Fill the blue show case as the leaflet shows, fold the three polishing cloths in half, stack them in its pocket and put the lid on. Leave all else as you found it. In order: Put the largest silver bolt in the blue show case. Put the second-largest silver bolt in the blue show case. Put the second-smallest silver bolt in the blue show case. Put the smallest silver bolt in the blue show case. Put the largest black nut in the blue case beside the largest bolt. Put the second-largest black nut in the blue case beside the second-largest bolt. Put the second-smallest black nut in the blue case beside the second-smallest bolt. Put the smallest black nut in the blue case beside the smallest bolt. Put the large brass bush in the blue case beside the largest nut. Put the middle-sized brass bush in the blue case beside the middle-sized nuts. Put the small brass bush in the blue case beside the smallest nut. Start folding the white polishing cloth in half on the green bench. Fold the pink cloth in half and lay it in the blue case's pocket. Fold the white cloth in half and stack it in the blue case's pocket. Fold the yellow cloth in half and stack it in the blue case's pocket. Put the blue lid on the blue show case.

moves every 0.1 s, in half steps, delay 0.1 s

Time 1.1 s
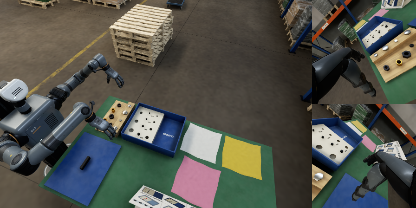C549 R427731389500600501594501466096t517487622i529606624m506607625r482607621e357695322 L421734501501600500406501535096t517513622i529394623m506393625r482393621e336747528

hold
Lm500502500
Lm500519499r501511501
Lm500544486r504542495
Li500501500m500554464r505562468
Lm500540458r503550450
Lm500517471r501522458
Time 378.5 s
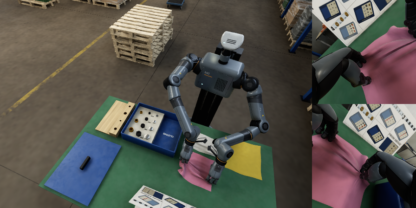C549 R559778365501600502458502409000t517543624i525558624m506553626r487549621e530683452 L596780342502600508543492590045t517482624i527418625m506424625r485424621e682736408

L506506508i499508499
L506506508i499509499
L504506506
L502506504i499505500
hold
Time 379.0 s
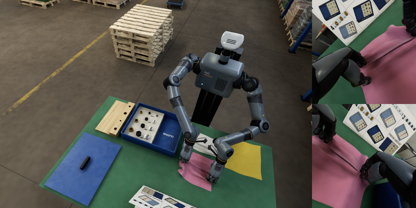C549 R559778365501600502458502409000t517543624i525558624m506553626r487549621e530683452 L597781343503600508543491590040t517482624i526427624m506424624r485424621e683736409

hold
Li500501500
hold
Li500500501
L502508504500500500500i500499501
L504510504498500502500i500499500m500501501
L504510504496500502500i500498500
L502510504496500502500
L502510502496500502500i500498500
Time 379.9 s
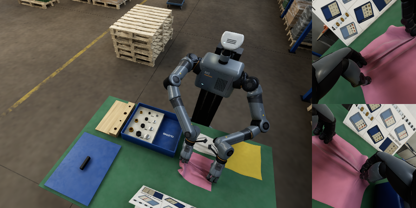C549 R560777365501600502458502409000t517543624i525558624m506553626r487549621e530683452 L597781343501600506543494590040t517482624i526426625m506424625r485424621e684737410

L502510502494500502500
L502510504494500502500i500497500
L502510504496500502500m500499500
L502508502498500502500
L502510502
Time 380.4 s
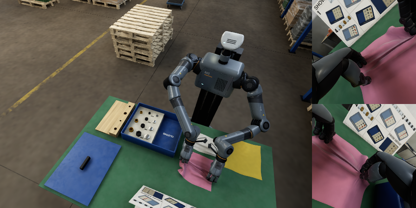C549 R560777365501600502458502409000t517543624i525558624m506553626r487549621e530683452 L597781343498600499543501590041t517482624i526424625m506425625r485424621e686738412

Li500501500
hold
L502508500
Lt500501500
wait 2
Lt500502500
L500510500502500498500
hold
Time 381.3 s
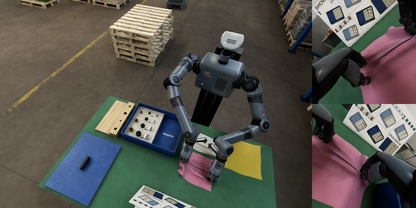C549 R560777365501600502458502409000t517543624i525558624m506553626r487549621e530683452 L597781343498600499543501590041t517482623i526425625m506425625r485424621e687738412

hold
L502510502
Li500499500
Lt501501501
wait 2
Lt500495500i500505500m500505500r501506500
Lt500490500i499511500m500511500r501512499
Lt500488500i499511500m500512500r501508500
